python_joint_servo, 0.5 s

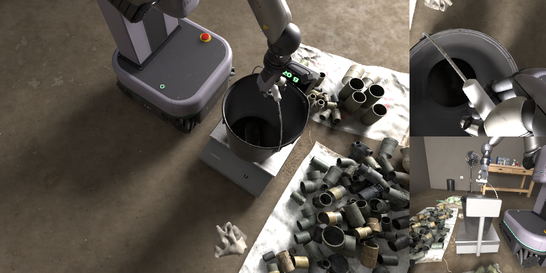R joints 150 -12 5 109 16 -38 127, 476 -66 485, 40 50 -77, -48 -60 -64, 10, tips 13 32 103, 18 59 105, 4 51 105, -10 54 102. Torso joints 294. Camera 541 -517 1136, -23 30 -93, 82 57 -1
arm.servo_j([2.612, -0.214, 0.088, 1.902, 0.273, -0.668, 2.215])
arm.gripper.move(0.010)
arm.move_thumb(0.013, 0.032, 0.103)
arm.move_index(0.018, 0.059, 0.105)
arm.move_middle(0.004, 0.051, 0.105)
arm.move_ring(-0.010, 0.054, 0.102)
torso.move(0.294)

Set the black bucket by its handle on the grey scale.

arm.gripper.move(0.063)
arm.move_thumb(0.012, 0.003, 0.105)
arm.move_index(0.018, 0.078, 0.106)
arm.move_middle(0.004, 0.077, 0.105)
arm.move_ring(-0.011, 0.077, 0.102)
